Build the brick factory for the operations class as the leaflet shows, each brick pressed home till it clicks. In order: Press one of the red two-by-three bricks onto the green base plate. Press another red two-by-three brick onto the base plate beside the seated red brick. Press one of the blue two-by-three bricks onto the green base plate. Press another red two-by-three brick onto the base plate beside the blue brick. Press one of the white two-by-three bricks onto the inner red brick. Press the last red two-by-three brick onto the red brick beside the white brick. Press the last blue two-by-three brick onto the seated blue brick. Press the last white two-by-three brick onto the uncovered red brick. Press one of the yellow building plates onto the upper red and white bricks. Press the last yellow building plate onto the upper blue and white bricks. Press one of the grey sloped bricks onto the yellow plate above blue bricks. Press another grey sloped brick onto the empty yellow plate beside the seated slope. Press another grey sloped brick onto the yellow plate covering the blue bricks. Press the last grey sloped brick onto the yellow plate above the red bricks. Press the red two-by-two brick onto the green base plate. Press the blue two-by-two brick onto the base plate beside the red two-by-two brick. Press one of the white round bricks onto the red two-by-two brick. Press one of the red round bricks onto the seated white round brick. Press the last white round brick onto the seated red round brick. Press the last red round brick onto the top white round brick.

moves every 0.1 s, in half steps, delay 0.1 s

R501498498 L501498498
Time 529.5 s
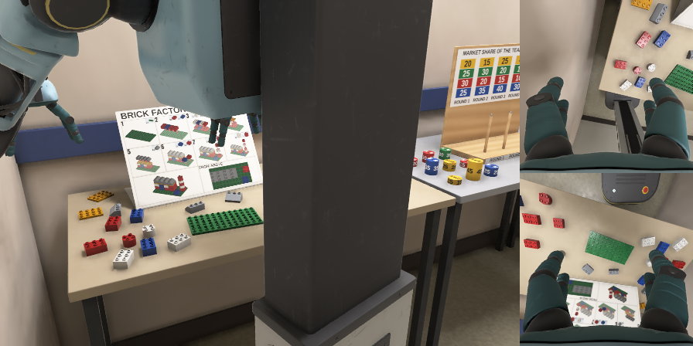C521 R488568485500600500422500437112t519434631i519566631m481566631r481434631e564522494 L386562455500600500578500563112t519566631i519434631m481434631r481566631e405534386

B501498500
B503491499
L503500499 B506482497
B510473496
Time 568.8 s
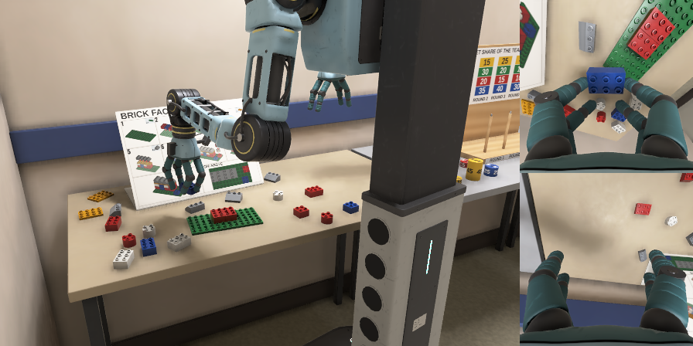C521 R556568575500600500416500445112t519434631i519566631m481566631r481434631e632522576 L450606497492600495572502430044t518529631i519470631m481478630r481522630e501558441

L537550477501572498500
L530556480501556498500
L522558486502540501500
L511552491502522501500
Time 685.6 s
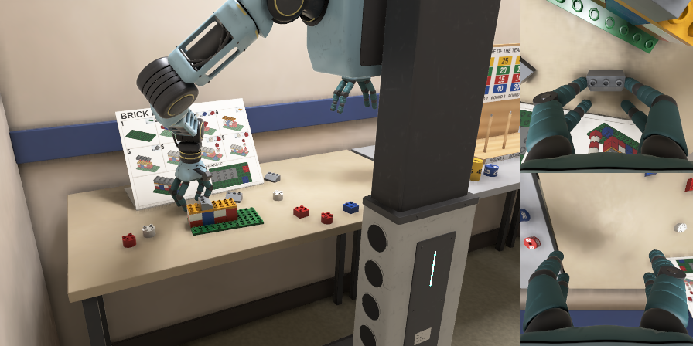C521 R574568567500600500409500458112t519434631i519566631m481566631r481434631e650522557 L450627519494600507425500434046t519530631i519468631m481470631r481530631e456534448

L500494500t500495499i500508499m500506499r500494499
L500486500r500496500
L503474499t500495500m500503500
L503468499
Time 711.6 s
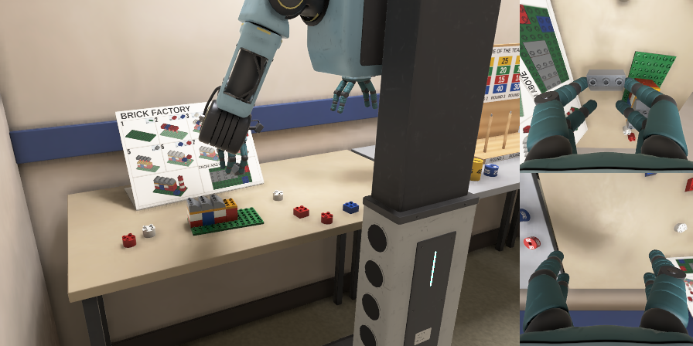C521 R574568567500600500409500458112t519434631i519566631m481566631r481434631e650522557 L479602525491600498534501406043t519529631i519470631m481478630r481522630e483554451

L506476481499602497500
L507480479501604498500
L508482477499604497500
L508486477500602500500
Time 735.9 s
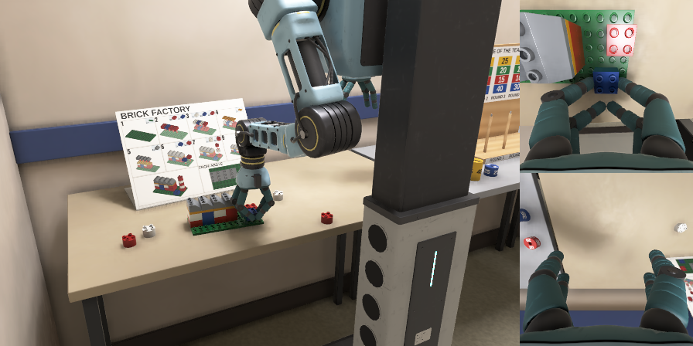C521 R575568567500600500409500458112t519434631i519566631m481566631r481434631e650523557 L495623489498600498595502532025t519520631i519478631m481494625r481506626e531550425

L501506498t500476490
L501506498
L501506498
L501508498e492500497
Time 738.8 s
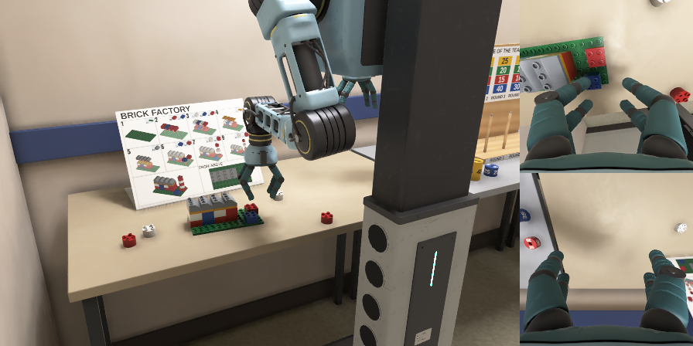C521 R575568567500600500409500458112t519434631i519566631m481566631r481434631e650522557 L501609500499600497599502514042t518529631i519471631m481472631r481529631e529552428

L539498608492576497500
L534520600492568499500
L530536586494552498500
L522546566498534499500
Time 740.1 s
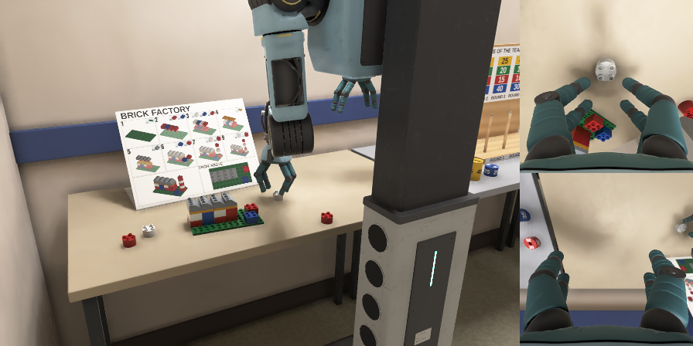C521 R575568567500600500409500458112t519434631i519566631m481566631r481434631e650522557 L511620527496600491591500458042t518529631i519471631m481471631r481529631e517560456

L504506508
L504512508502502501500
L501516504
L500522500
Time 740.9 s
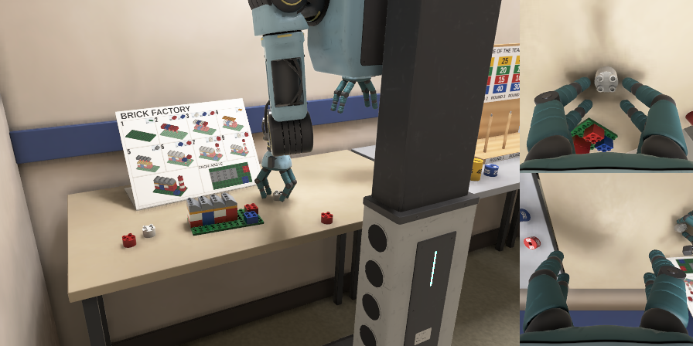C521 R575568567500600500409500458112t519434631i519566631m481566631r481434631e650522557 L511626529496600492590500457042t518529631i519471631m481471631r481529631e516560457

hold
L501500498
Lt500495500i500505500m500505500r500495500
hold
Lt500495500i500505500
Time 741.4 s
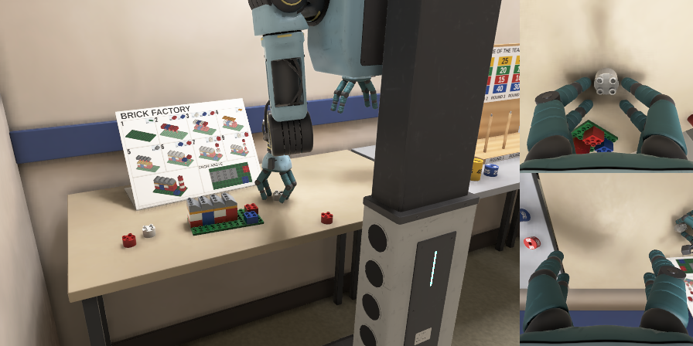C521 R575568567500600500409500458112t519434631i519566631m481566631r481434631e650522557 L511627529496600492590500457037t518526631i519473631m481473631r481527631e516560457

Lt500495500i500505500m500504500r500496500
Lt500499500i500502500m500502500r500498500
Lt500496499i500507499m500507499r500493499
L499496497
L499494497t500495499m500506499r500494499
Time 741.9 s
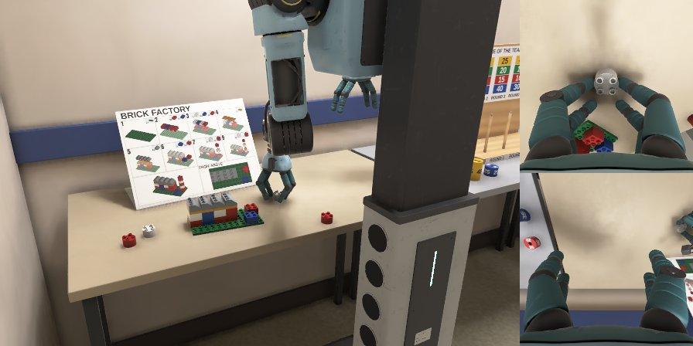C521 R575568567500600500409500458112t519434631i519566631m481566631r481434631e650522557 L511627529496600492590500457028t518522631i519478631m481480630r481520630e516560457

L499486497t500494499i500507498m500504499r500496499
L501478498
L501468498
L501464498
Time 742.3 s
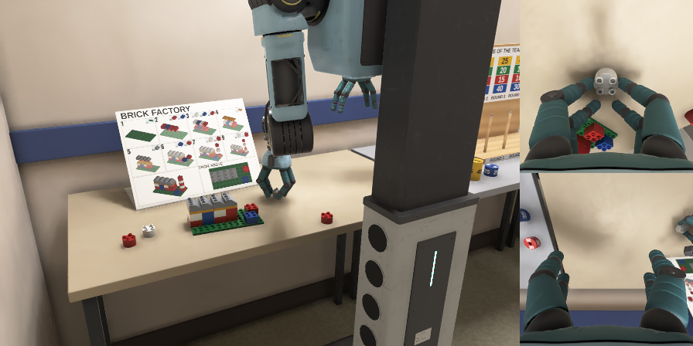C521 R575568567500600500409500458112t519434631i519566631m481566631r481434631e650522557 L511624529496600492590500457027t518521631i519478631m481484629r481516629e516560457

L499468497
hold
hold
hold
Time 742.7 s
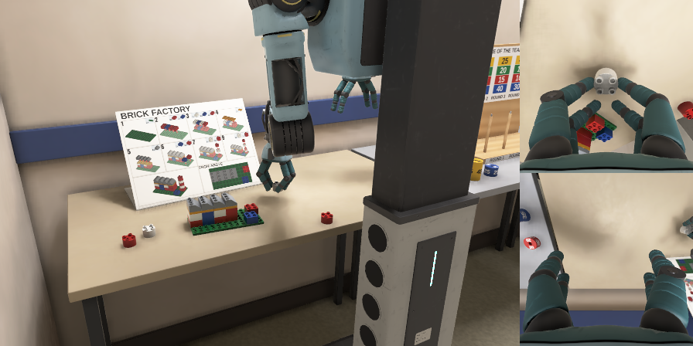C521 R575568567500600500409500458112t519434631i519566631m481566631r481434631e650522557 L511619529496600492590500457027t518521631i519477631m481484629r481516629e517560457

L501486498500510500500
L499470497500524500500
L497458497500542500500
L493452496500556500500
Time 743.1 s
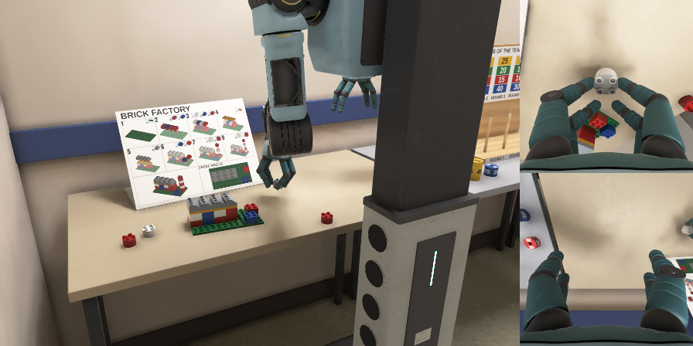C521 R575568567500600500409500458112t519434631i519566631m481566631r481434631e650522557 L511615529495600493584501446027t518521631i519477631m481484629r481516629e515560456

L491452495500574500500
L488456492500588500500
L487462489500598500500
L487466487498602499500
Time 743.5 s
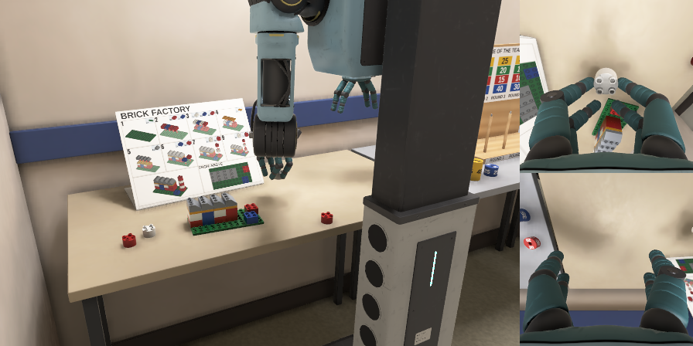C521 R575568567500600500409500458112t519434631i519566631m481566631r481434631e650522557 L509608528492600496554501416027t518521631i519477631m481484629r481516629e508560455

L486472485498602499500
L486476485498604499500
L487480483501604498500
L487482481501604498500
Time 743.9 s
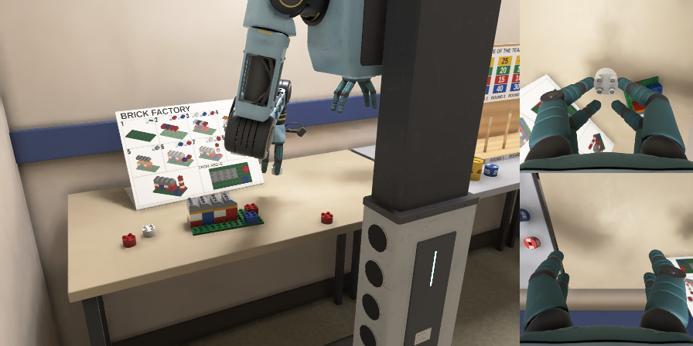C521 R575568567500600500409500458112t519434631i519566631m481566631r481434631e650522557 L507603526491600501492501400027t518521631i519477631m481484629r481516629e495559452

L488486479500604500500
L489490477498604499500
L487494477498604499500
L487496477498604499500
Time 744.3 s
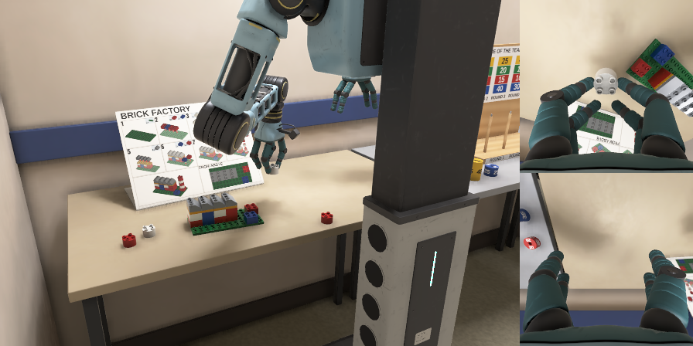C521 R574568567500600500409500458112t519434631i519566631m481566631r481434631e650522557 L505600522494600507428500431027t518521631i519477631m481484629r481515629e478552448

L487498477500604500500
L489500475501604498500
L487504475500604500500
L489508475500604500500
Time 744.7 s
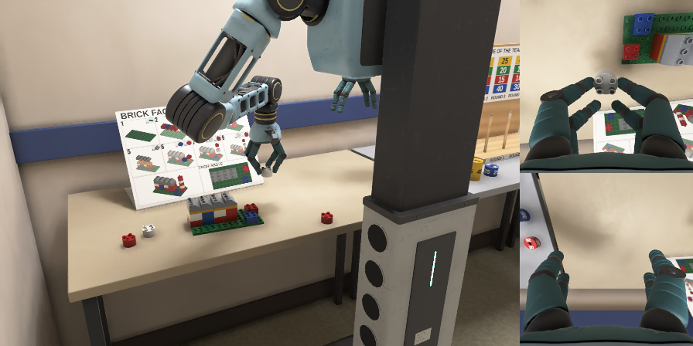C521 R574568567500600500409500458112t519434631i519566631m481566631r481434631e650522557 L503600519499600509402501480027t518521631i519477631m481484629r481515629e469546446

L487512475498604499500
L487514475498604499500
L486518474498604499500
L486524474500604500500
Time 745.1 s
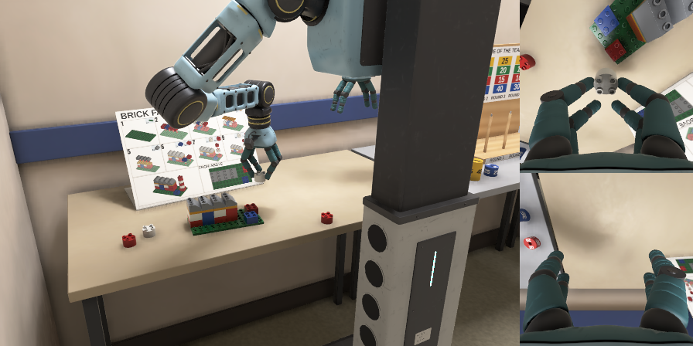C521 R574568567500600500409500458112t519434631i519566631m481566631r481434631e650522557 L501603514504600507410500544027t518521631i519477631m481484629r481515629e461538445

L486530474501596498500
L486538474501588498500
L487546477500574500500
L492550480500558500500
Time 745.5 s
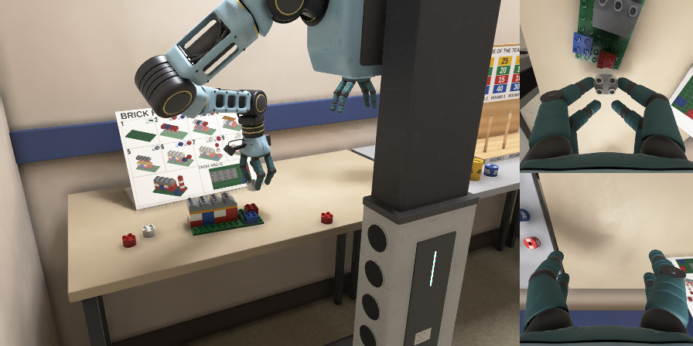C521 R574568567500600500409500458112t519434631i519566631m481566631r481434631e650522557 L498609510508600503449501586027t518521631i519477631m481485629r481515629e456533445

L496546488500536500500
L498538493
L501522498
L501510498
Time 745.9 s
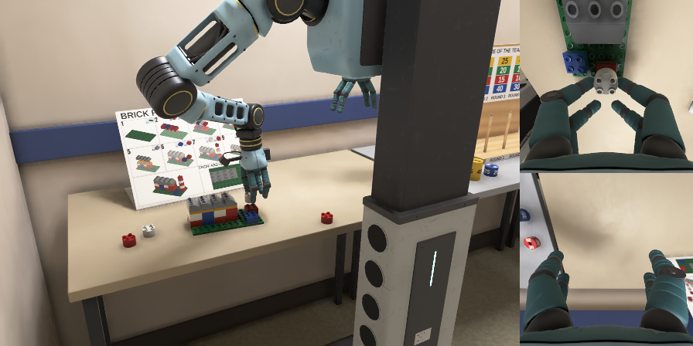C521 R574568567500600500409500458112t519434631i519566631m481566631r481434631e650522557 L497617508509600501468501595027t518521631i519477631m481485629r481515629e457534446

hold
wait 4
L502498501
hold
hold
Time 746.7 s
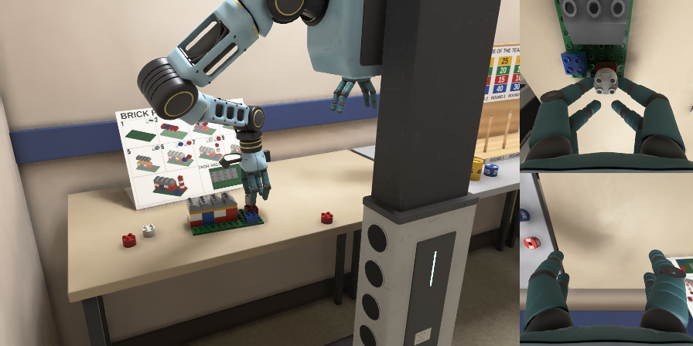C521 R574568567500600500409500458112t519434631i519566631m481566631r481434631e650522557 L497617508509600502468501595027t518521631i519477631m481485629r481515629e457534446

hold
L503504499t500494498i500511497m500503499r500497499
L503506497t500487495i500522491m500514494r500486494
L503508497t500479491i500533484m500524487r500476487
L501506498t500477490i500535482m500523487r500477487
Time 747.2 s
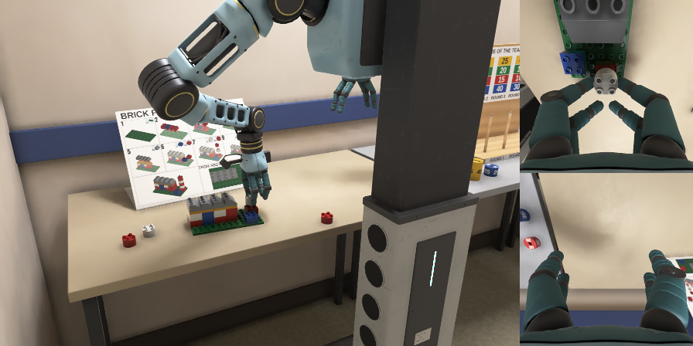C521 R574568567500600500409500458112t519434631i519566631m481566631r481434631e650522557 L498618508509600502468501595026t518520631i519478631m481492627r481508627e457534446

L501506498t500477490i500536481
L501506498
L503506499
L503506499
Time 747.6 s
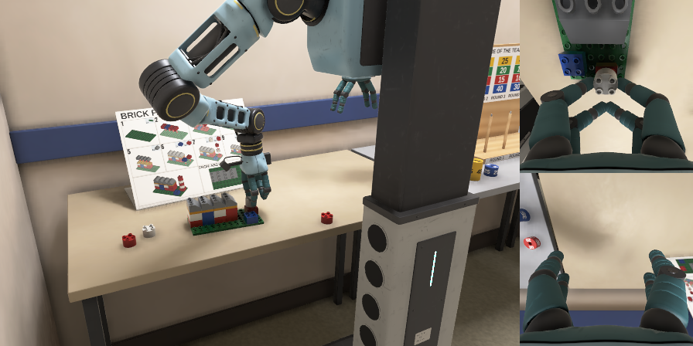C521 R574568567500600500409500458112t519434631i519566631m481566631r481434631e650522557 L498619508509600502468501595025t518519630i519478631m481495625r481505625e457535446

L501508498
L501510498
L501514498
L501518498
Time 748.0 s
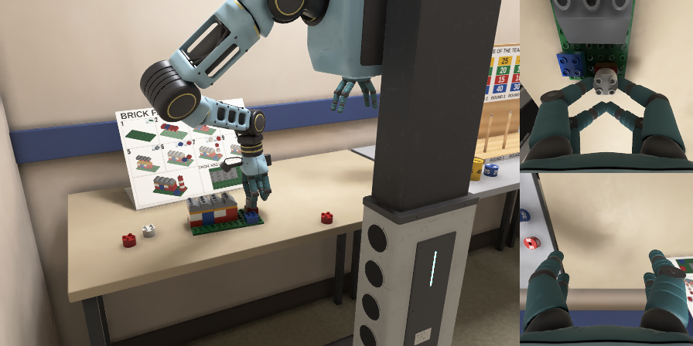C521 R575568567500600500409500458112t519434631i519566631m481566631r481434631e650522557 L498620508509600502468501595025t518519630i519478631m481495625r481505625e458535446

L499520497
L501520498
hold
hold
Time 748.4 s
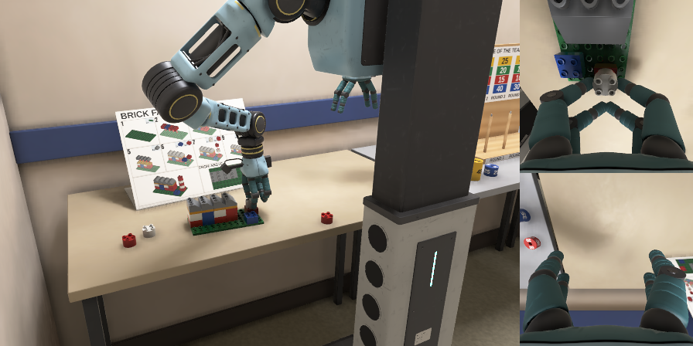C521 R575568567500600500409500458112t519434631i519566631m481566631r481434631e650522557 L498621508508600502468501595024t518519630i519478630m481495625r481505625e458536447

L499516496
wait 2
L499508496t500488496i500520493m500509496r500491496
L499500496t500499500i500499500m500501500r500501500
L499498496t500502500i500498500m500498500r500502500
L499498496t500504500i500496500m500496500r500504500
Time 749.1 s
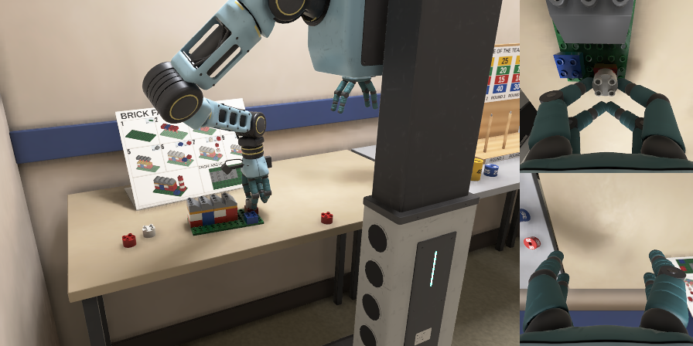C521 R575568567500600500409500458112t519434631i519566631m481566631r481434631e650523557 L498622508508600501468501595026t518519630i519477631m481494626r481506626e458536447

L501494496t500508500i500493500m500487502r500512502
L501490496t500509501i500493500m500484504r500516504
L501480498t500505501i500498500m500485504r500515504
L498468499m500489503r500511503
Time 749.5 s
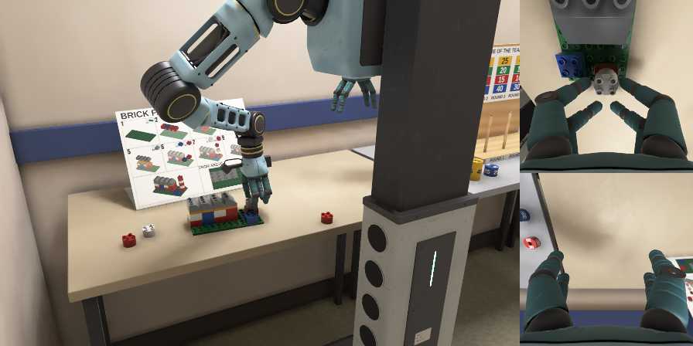C521 R574567567500600500409500458112t519434631i519566631m481566631r481434631e650522557 L498621508509600502468501595040t518527630i519471631m481484628r481516628e458535446

L496450499500494500500m500493502r500507502
L489436494500486500500m500495501r500505501
L472428484500476500500
L451428475500462500500
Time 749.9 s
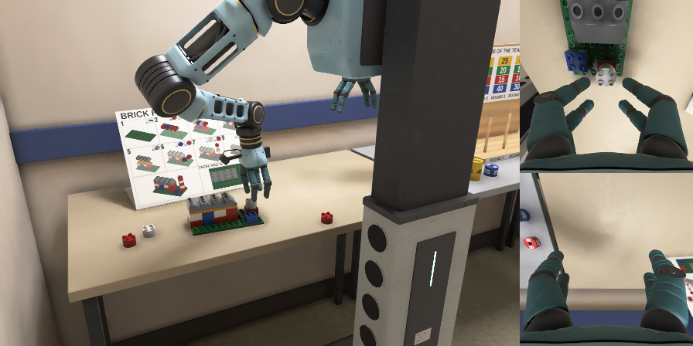C521 R574568567500600500409500458112t519434631i519566631m481566631r481434631e650522557 L497613508508600502465501594042t518529631i519471631m481473631r481527631e455532445

L426436462500442500500
L410448455500422500500
L408462452500408500500
L415476457500400500500
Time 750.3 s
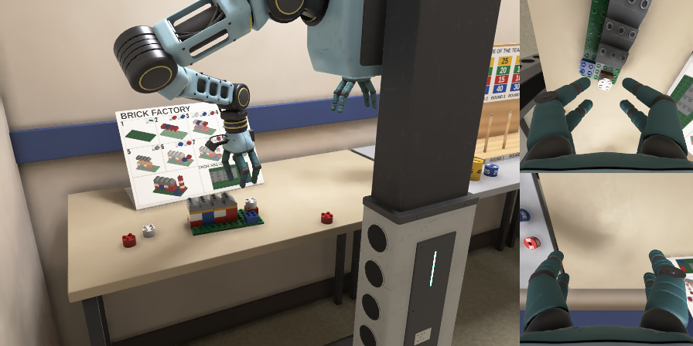C521 R574568567500600500409500458112t519434631i519566631m481566631r481434631e650522557 L485601502507600505437501578042t518529631i519471631m481472631r481529631e449517437

L425486460500398500500
L432494462500396500500
L437498466500396500500
L441500468500396500500
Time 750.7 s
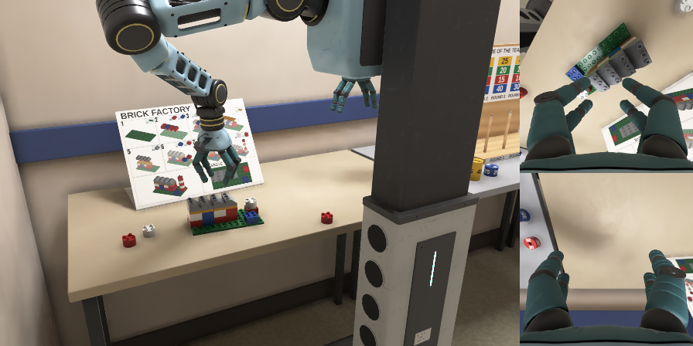C521 R574568567500600500409500458112t519434631i519566631m481566631r481434631e650522557 L471598495503600509403501526042t518529631i519471631m481472631r481529631e446500431

L446504467500396500500
L448506468500396500500
L449508470500396500500
L449510470500396500500
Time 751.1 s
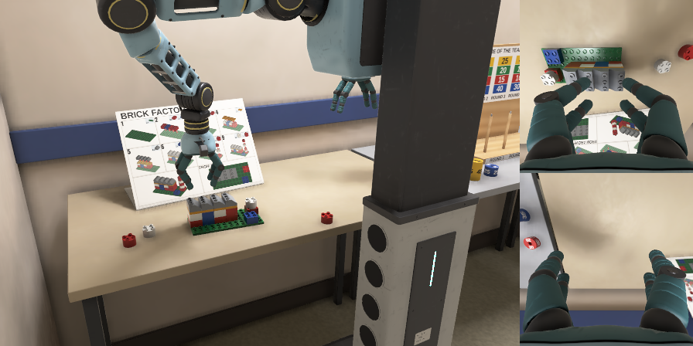C521 R574568567500600500409500458112t519434631i519566631m481566631r481434631e650522557 L461599489497600509407501463042t518529631i519471631m481472631r481529631e446492430

L449512470499396502500
L449514470499396502500
L448516468500398500500
L444518466500396500500
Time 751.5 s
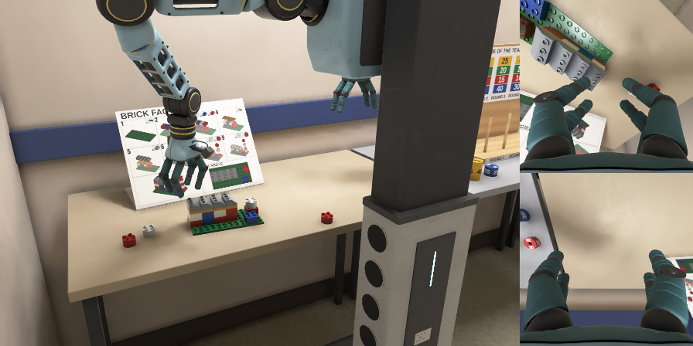C521 R574568567500600500409500458112t519434631i519566631m481566631r481434631e650522557 L451601484492600505448500414042t518529631i519471631m481471631r481529631e446490430

L440522465500396500500
L434526463500396500500
L426534456500398500500
L417540451499404502500
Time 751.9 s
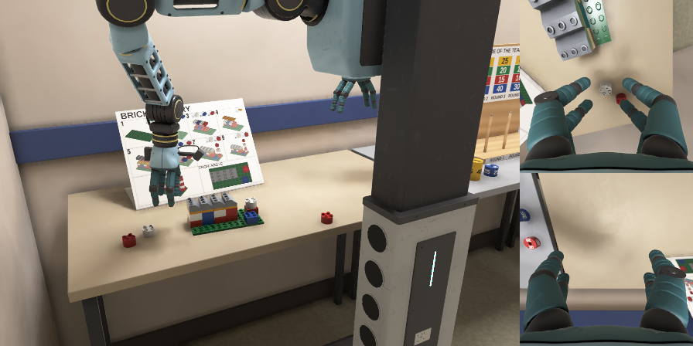C521 R574568567500600500409500458112t519434631i519566631m481566631r481434631e650522557 L440605478491600500510500401042t518529631i519471631m481471631r481529631e446491430

L415544450499418502500
L421544452499436502500
L432542458499454502500
L444538464499470502500
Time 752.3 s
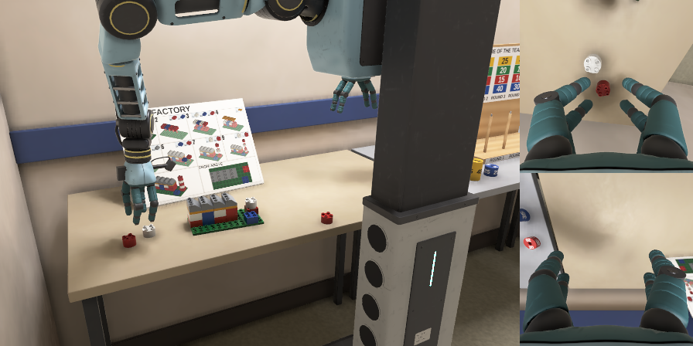C521 R574568567500600500409500458112t519434631i519566631m481566631r481434631e650522557 L425613470493600495560500420042t518529631i519471631m481471631r481529631e446496430

L461530476499482502500
L477524486500490500500
L490514492500494500500
hold
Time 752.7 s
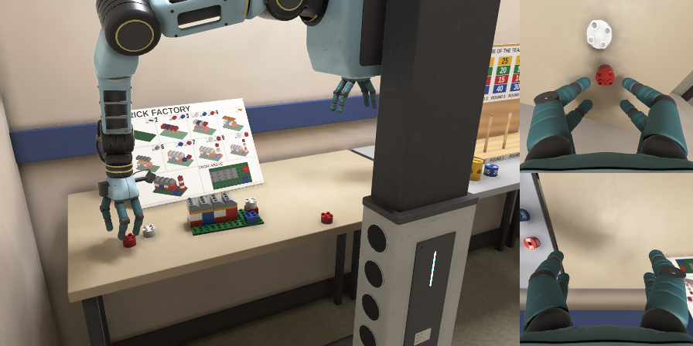C521 R574568567500600500409500458112t519434631i519566631m481566631r481434631e650522557 L417619465494600494571500430042t518529631i519471631m481471631r481529631e447503431

hold
hold
hold
hold
L500508500499502502500
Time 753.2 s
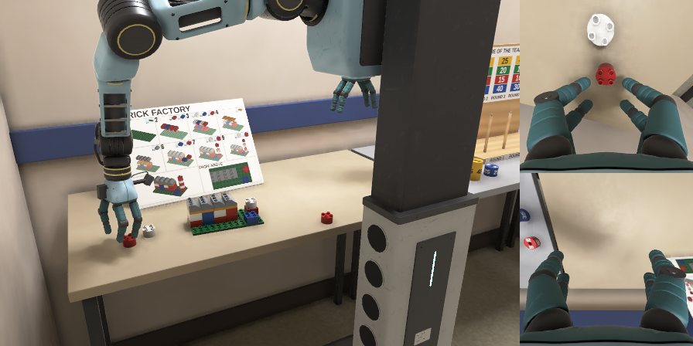C521 R574568567500600500409500458112t519434631i519566631m481566631r481434631e650522557 L416620464494600493572500431042t518529631i519471631m481471631r481529631e447504431

L498518499
L501528498
L501530498
L503524499
